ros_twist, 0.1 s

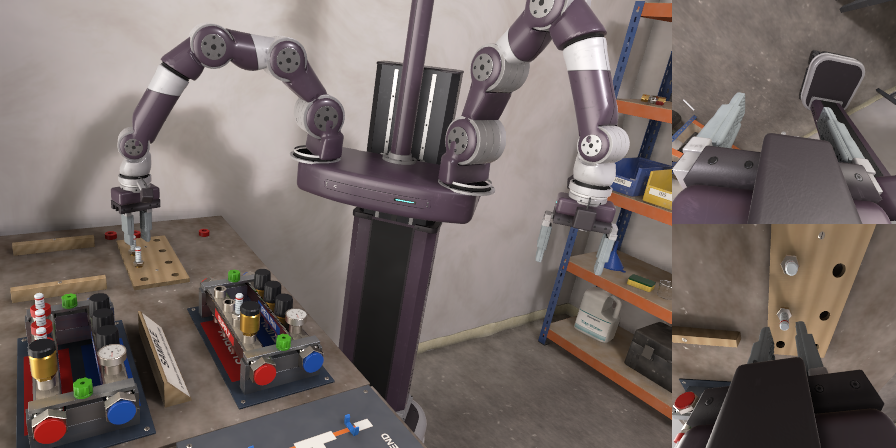R 343 -508 88, 1 0 -100, -92 40 -1, 30. L 241 416 227, 0 0 -100, 0 -100 0, 94. Base. Camera 1235 276 600, -88 -30 -36, -35 93 10

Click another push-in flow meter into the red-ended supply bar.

right_twist: {linear: {x: -0.001, y: -0.001, z: 0.006}, angular: {x: 0.00, y: 0.00, z: -0.54}}
right_gripper: {position: 0.030}
left_twist: {linear: {x: 0.000, y: 0.000, z: 0.000}, angular: {x: 0.00, y: 0.00, z: 0.00}}
left_gripper: {position: 0.094}
cmd_vel: {linear: {x: 0.000, y: 0.000}, angular: {z: 0.00}}
